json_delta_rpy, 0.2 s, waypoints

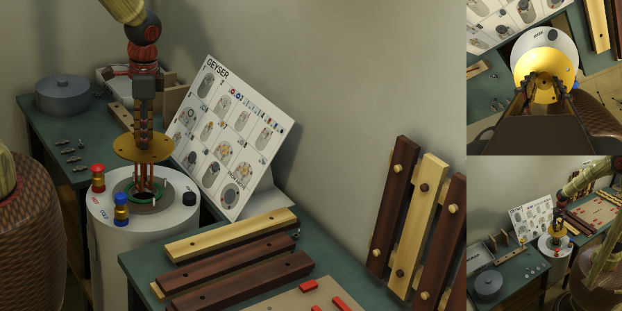R 421 67 195, 0 -1 -100, -30 -96 1, 36. Base. Camera 5 -1181 986, 40 75 -54, 90 -43 7

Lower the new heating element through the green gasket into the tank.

{"arm": {"position": {"x": 0.2, "y": 0.5, "z": -2.5}, "rotation": {"roll": 0.0, "pitch": 0.0, "yaw": 0.2}, "grip": 0.20}, "base": {"forward": 0.1, "left": 0.0, "turn_left": 0.0}}
